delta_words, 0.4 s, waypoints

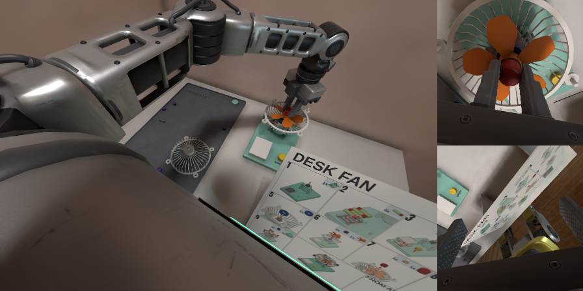R 380 46 28, 0 100 0, 38 0 -92, 110. L 246 359 377, 0 100 0, 32 0 -95, 24. Base. Head 32 57. Camera 502, 0 84 54, 100 0 0

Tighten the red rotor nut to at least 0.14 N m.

R right 0 L left 1 down 3 cw 55 close 24
